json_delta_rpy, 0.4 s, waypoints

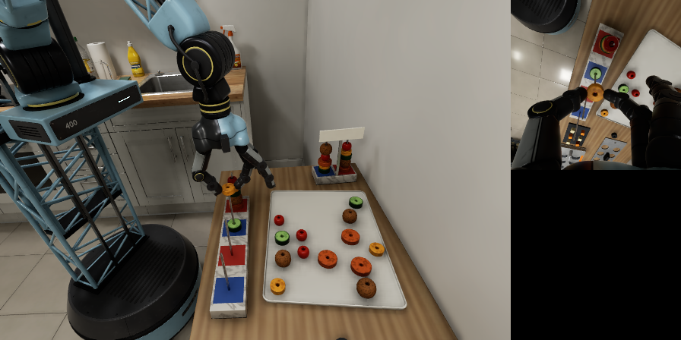R 661 -79 176, 0 0 -100, 79 62 0, 27, tips 0 -27 176, 30 95 176, 0 23 178, -30 95 176. Camera 922 -511 546, -33 76 -56, 93 35 -7

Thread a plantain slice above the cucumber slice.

{"arm": {"position": {"x": -0.3, "y": -0.8, "z": -58.2}, "grip": 0.08, "thumb": {"thumb_x": 0.0, "thumb_y": 7.5, "thumb_z": -2.0}, "index": {"index_x": 0.0, "index_y": -0.4, "index_z": 0.2}, "middle": {"middle_x": 0.0, "middle_y": -10.9, "middle_z": -3.5}, "ring": {"ring_x": 0.0, "ring_y": -0.4, "ring_z": 0.2}}}
